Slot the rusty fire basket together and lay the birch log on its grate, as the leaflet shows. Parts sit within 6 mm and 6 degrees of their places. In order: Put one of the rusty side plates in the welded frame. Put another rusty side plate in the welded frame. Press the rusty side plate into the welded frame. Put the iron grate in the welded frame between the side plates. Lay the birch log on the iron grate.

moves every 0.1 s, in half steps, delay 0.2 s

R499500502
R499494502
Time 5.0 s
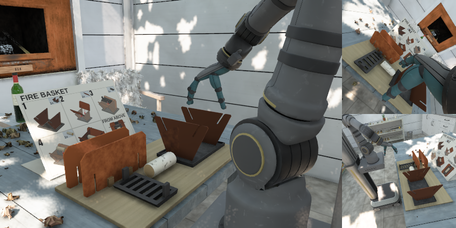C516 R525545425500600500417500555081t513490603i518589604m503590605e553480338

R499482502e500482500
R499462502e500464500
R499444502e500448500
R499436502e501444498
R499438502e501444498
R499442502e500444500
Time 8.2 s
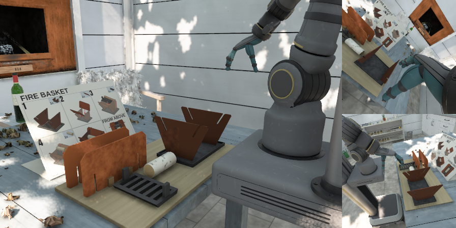C516 R561528481500600500419500559081t513490603i518589604m503590605e585463392

R480506499t500502501i500498501m500498500
R457512492t500507501i500493501m500492500
R425522483499502502500t500511501i500489501m500488500
R403528477497502503500t500513500i500488500m500488500
R386534473t500512500i500489500m500488500
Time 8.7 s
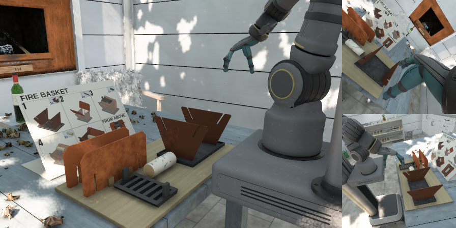C516 R557529480500600500419500559077t513494604i518583606m503584605e585463392

R377536471496502502500t500512500i500489500m500488500
R374538471496502502500t500513500i500489500m500488500
R374536471497502503500t500513500i500489500m500488500
R374538471497502503500t500504500i500495500m500495500
R374536471497502503500t501509498i500493499m500497499
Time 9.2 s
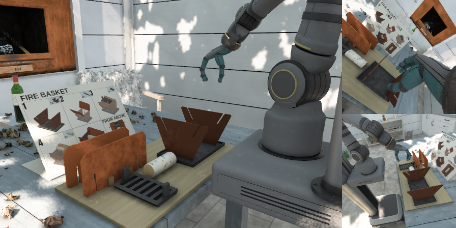C516 R533536474499600497420501560039t513514605i518565606m503565605e583463393

R374536471496502505500t500501500i500497500m500498500
R377536471496502505500t500503500i500496500m500496500
R380536471t500507499i500494499m500497500
R386534473497502503500t502523492i499484495m500492497
R395530475499502504500t500501500i500499500m500499500
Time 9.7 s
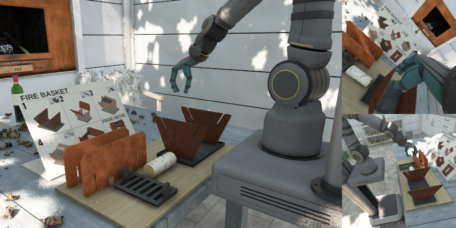C516 R507544467497600495421501561024t513521604i518557605m504558605e576461401

R405526479499502504500t499493502i500506502
R414524481499502504500
R416524481497502503500
R414526481
R406528477497502503500
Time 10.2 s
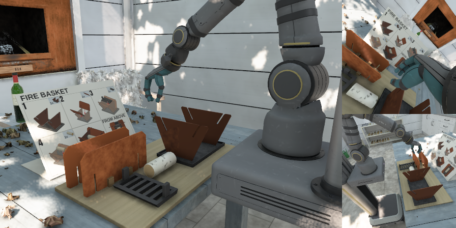C516 R486550462495600494422500563020t513524604i517556606m503557605e565462411

R395530475497502503500
R386534473497502503500
R379536472497502503500
R379540472497504503500
R392554475497504503500
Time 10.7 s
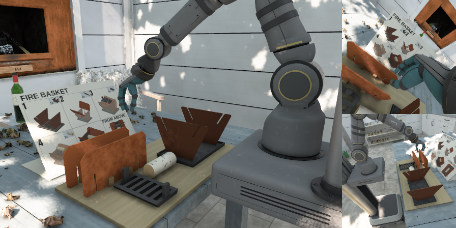C516 R465556457494599492423500563022t512522604i517557606m503557605e551467416

R412568480496504505500
R442572487
R470564495
R490540499
hold
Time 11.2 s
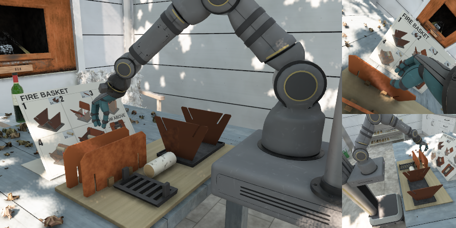C516 R445569452492599490424501565022t512522604i517557606m503557605e532479417

R502504501
hold
hold
R503520500499500502500t500505500i500494500m500495500
R504542498
R504570498499502502500i500493499m500495500
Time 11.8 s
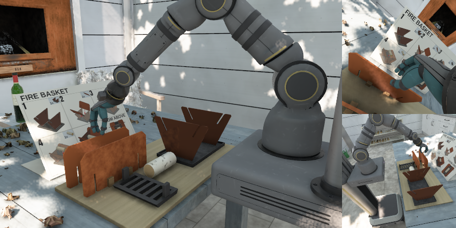C516 R445573452491599490424500565022t512522604i517557606m503557605e529481417

R503582500t500504500i500493499m500495500
R503582500t500504500m500495500
R500570500t500504500i500496500m500495500
R502544501t500504500i500502500m500495500
R500522500t500504500m500497500
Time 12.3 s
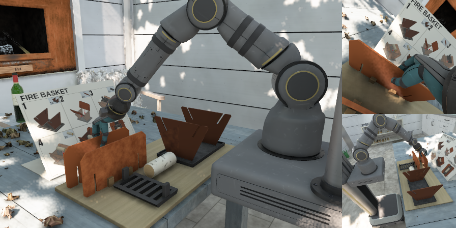C516 R445586451491599489425500566007t513529604i517547605m504549605e524487416

Rm500500499
Rt501513495i500490497m500495497
Rt504526487i499480492m501489495
Rt506534478i498476487m501485492
hold
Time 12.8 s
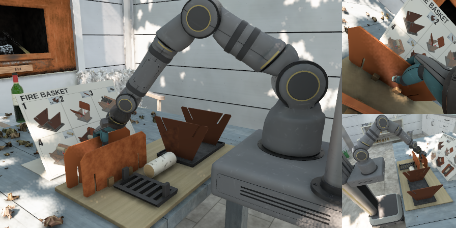C516 R445592451490599489425500566001t513533604i518547605m503547605e521491416

Ri498477487m500484491
hold
Rt507532480
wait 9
R503498500
R503496500
R503492500
R502490501
R502486501
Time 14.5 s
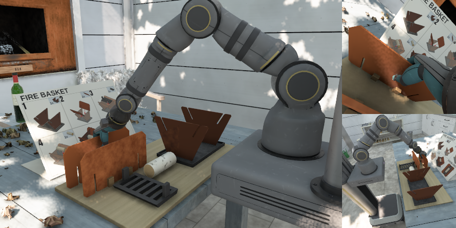C516 R445592452490599489425500566000t513535604i518545605m505546605e521491416

R502480501
R500466500
R501448498500498500500
R501418498
R503394500500498497500
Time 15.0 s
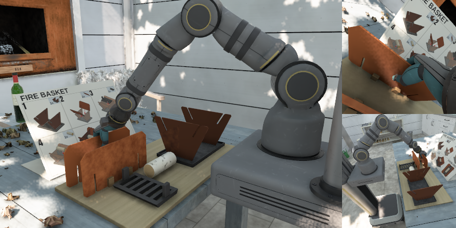C516 R445590452491599489425500566000t513535604i518544605m505546605e522490416

R503366503497500495500
R503356505494500492500
R511354512492498491500
R522362524491498489500
R543380542488498487500
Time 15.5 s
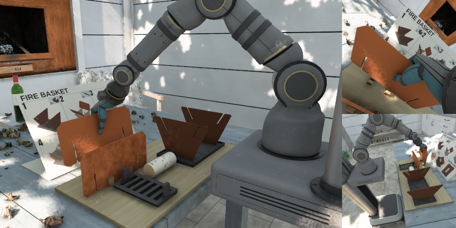C516 R445567451494599487424504565000t514535604i518545605m505544605e533478418

R561402561486498485500
R578434578487498484500
R590462588489496485500
R595486595489496485500
R598498595488498487500
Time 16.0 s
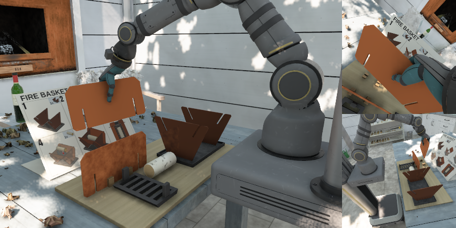C516 R454548460503598480424515563000t515535604i518545605m505544605e542473422

R598504595488498487500
R596504594489498485500
R596504594490498487500
R596506594490498487500
R596504594490498487500
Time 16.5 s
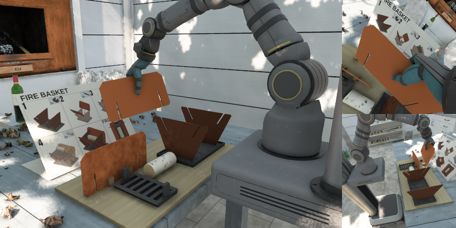C516 R474547479513595472425528560000t515535604i518545605m505544605e548474431

R596506594489498485500
R593504591490498487500
R590504586490498487500
R576502571492498491500
R556500554494498492500
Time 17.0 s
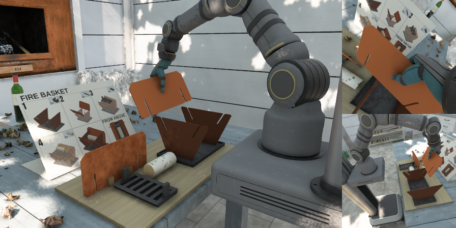C516 R495550499523591466428540556000t515535604i518545605m505544605e551479441

R534498532
hold
hold
hold
hold
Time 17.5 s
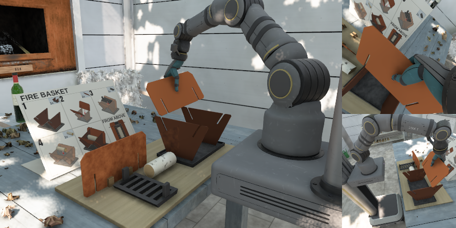C516 R506551509528588462429546554000t515535604i518545605m505544605e552485448

hold
hold
R501492498
hold
hold
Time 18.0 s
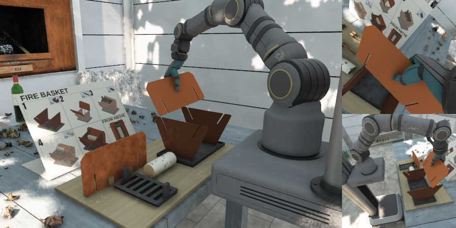C516 R506551509528588462429546554000t515535604i518545605m505544605e552485448

hold
R500494500497496503500
R500496500496490507500
R500498500495486512500
R500502500494482513500
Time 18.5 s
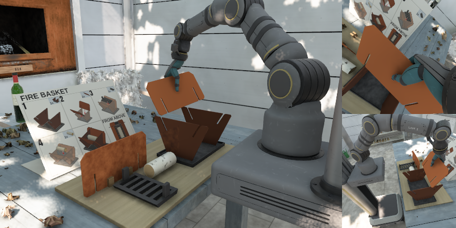C516 R506551509528588462429546553000t515535604i518545605m505544605e552485448

R497514503494484513500
R493528505494486510500
R488548511
R484562513
R482566511
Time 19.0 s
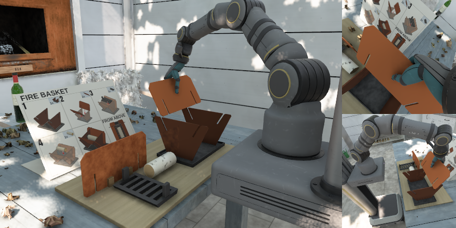C516 R506554510525589461420541543000t515535604i518545605m505544605e554488451

R484558510
R489536506
hold
hold
hold
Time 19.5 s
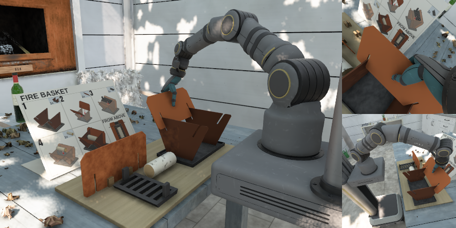C516 R502567512525589461419541541000t515535604i518545605m505544605e551496456

hold
hold
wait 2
R502492501
hold
hold
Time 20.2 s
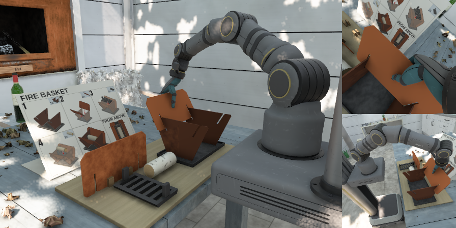C516 R502568512525589461419541542000t515535604i518545605m505544605e551496456

R501492498
hold
R503496497502498501500
R504504495
R508510494
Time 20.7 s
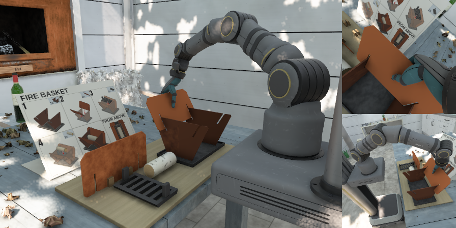C516 R502568512525589461419541542000t515535604i518545605m505544605e551496456

R509514492500498500500
R513516490
R515522489
R517530486
R522538484
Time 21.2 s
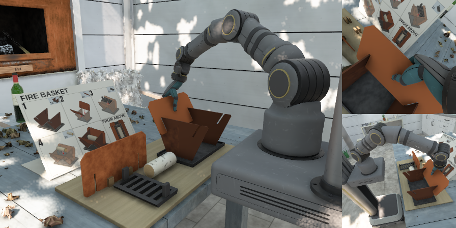C516 R504572511525589462418540541000t515535604i518545605m505544605e552495456

R523542483
R523540483
R517530486
hold
hold
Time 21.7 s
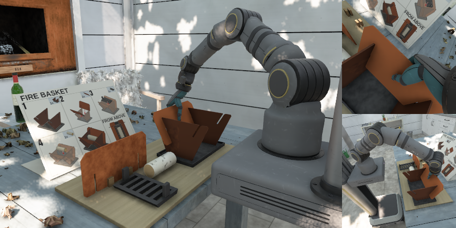C516 R509581508525589462418540541000t515535604i518545605m505544605e554494456

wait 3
R503496500
hold
hold
R501502498t502518492i499487494m500493496
Rt500499500i500499500m500499500
R503502497i500501500m500501500
R501500498t500499500i500501500m500501500
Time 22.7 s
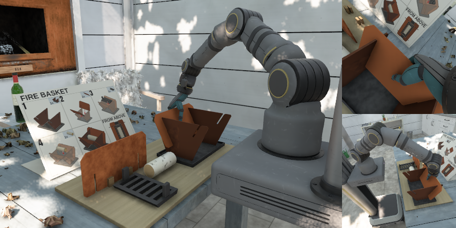C516 R509583507525589462418540541000t515534604i518546605m505544605e555494456

R495484503t500499499i500501499m500502499
R485466511t500497499i500502499m500502499
R472436521t499491500i499508499m500509499
R464416527t498490501i499510499m499510500
R460402529i500506500
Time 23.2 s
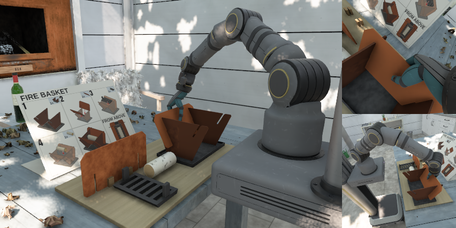C516 R508580508525589462418540541005t515531603i518550605m505548605e554494456

R465400525m499503501
R476412519
R488430511
R496458505
hold
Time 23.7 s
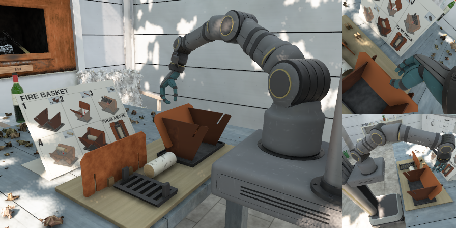C516 R501561513525589462418540541022t513522604i518557605m504557605e551496456

hold
R500498500
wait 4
R499500502
hold
hold
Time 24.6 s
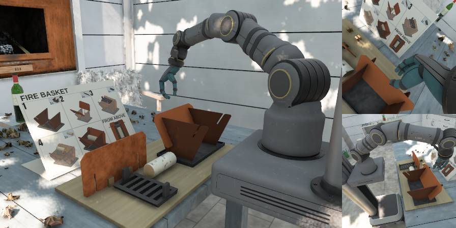C516 R501557513525589462418540541022t513522604i518557605m504557606e550496455

hold
B499500500
B490500500
B475501501
B460502501
B454502501
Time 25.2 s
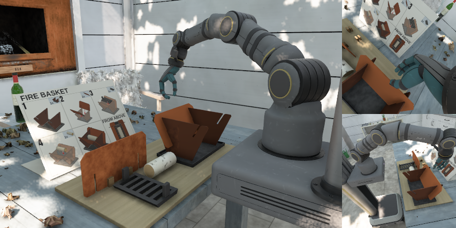C516 R501557513525589462418541541022t513522604i518557605m504557606e551496455

B459501501
B473501501
hold
R495504503500500500500
hold
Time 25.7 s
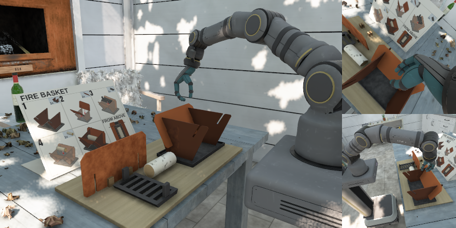C516 R517556501525589462418540540022t513522604i518557605m504557606e566496443

hold
R501496498
hold
hold
hold
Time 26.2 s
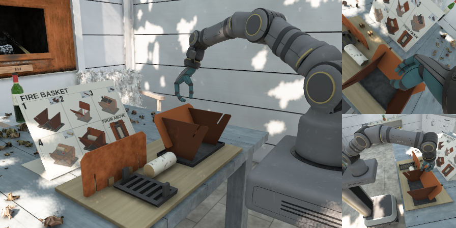C516 R516557501525589462418540540022t513522604i518557605m504557606e566496443

R487500484503502503500
R471502467508506507500
R449504440512508510500
R435504423514510515500
R422506409515512516500
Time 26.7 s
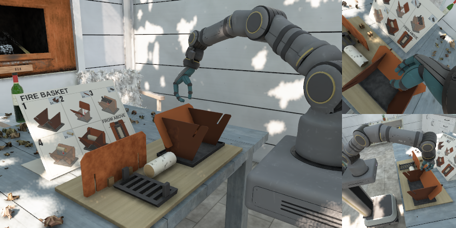C516 R514557499523590463418538542022t513522604i518557605m504557606e566493441

R418506403517514517500
R413508399517514517500
R412508397515512516500
R412510397514510515500
R412510397514510512500
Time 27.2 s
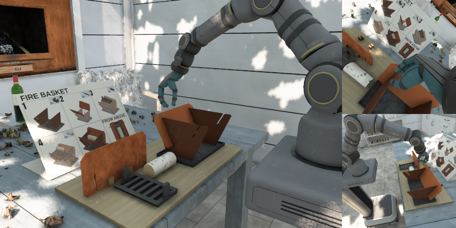C516 R498559481510596472418524553022t513522604i518557605m504557606e565480429

R412510397514510512500
R410508399511508512500
R410508399509506511500
R412512400508506509500
R417528407508506507500
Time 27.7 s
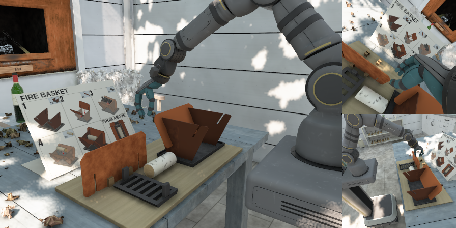C516 R479561460499598482421511561022t513522604i518557605m504557606e559475416

R429546420509506508500
R452558445508506507500
R475558471506504508500
R492540491
R500522500
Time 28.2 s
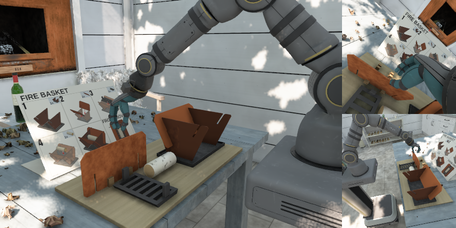C516 R462568441493599488423503564022t513522604i518557605m504557606e547479404

hold
hold
hold
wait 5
R503520503501502498500t499505500i500496500m500494499
R503542503
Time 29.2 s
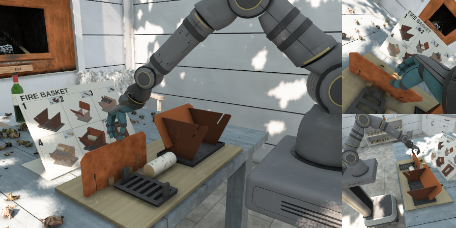C516 R461573440491599489424500565022t513522604i518557605m504557606e545481403

R503568503i500496500m500495500
R500578503t500504500i500496500m500496500
R502578501t500504500i500496500m500496500
R502568501t500504500i500496500m500495500
R502544501t500504500i500496500m500498500
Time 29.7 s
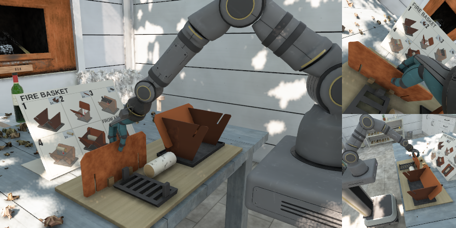C516 R461584440491599490425500566010t512528604i518552605m504550605e541486403

R502522501t500504500i500496500m500501500
Rt500505500i500496500
Rt500499500i500495500
Rt501506498i499496499m500497499
Rt503521491i499487494m500492497
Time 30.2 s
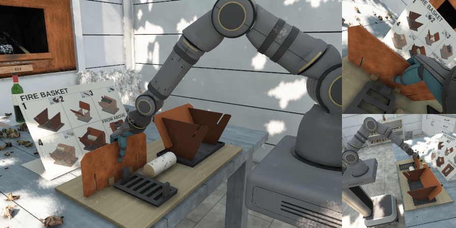C516 R461591440491599490425500566002t513533605i518547606m504549605e537491404

Rt505533481i498480488m500488494
Rt506535477i498477486m501488494
Rt506535477i497477486m501487493
Rt506534478
hold
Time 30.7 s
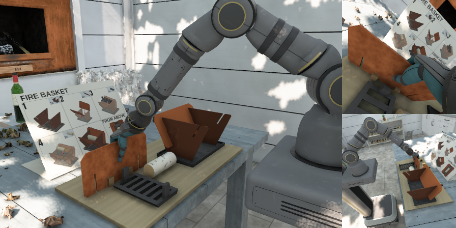C516 R461592440491599490425500566000t513535604i518545605m504547605e537491404

Rt507534478
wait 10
R500496500
R500494500
R500492500
R500488500
R500486500
R502480501
R502464501499500502500
R500446500
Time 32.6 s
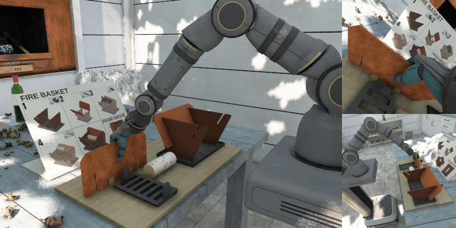C516 R461591440492599490424500566000t513535604i518545605m506546605e537490404

R500416500500500503500
R502382501503500505500
R504360501505500510500
R509350502508500512500
R522356508513498516500
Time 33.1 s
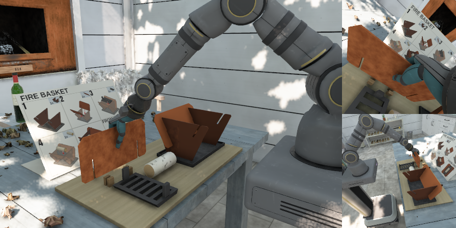C516 R461577440490599491424498566000t513535604i518545605m506546605e542484402

R540362518516498522500
R569386533520496525500
R594414547521496528500
R613450558522496530500
R623474566522498530500
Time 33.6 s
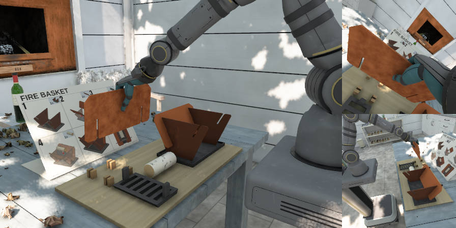C516 R468550444476597501425481563000t513535604i518545605m506546605e557470397

R627494567522498527500
R627502564519498524500
R625506563516496522500
R625506563513496519500
R625506566511498515500
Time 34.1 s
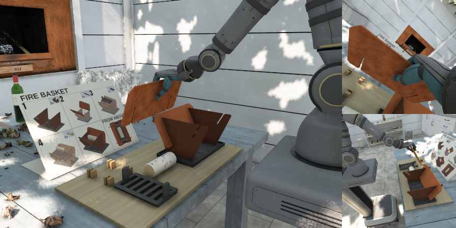C516 R493547458457589515430457557000t513535604i518545605m506546605e575464400

R625506566510498513500
R625506566508500512500
R625506566508498512500
R624506565508500509500e492518549
R617506564508498509500e489520556
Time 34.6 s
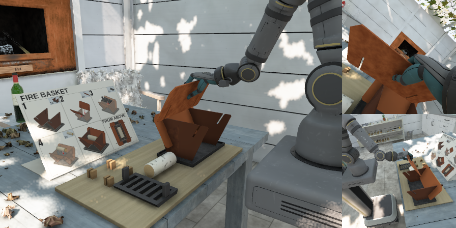C516 R518549472447583521434445552000t513535604i518545605m506546605e580464405

R597504552505500507500e491522550
R574502540503500505500e497518543
R544498522e502512523
Re501506511
R506494502
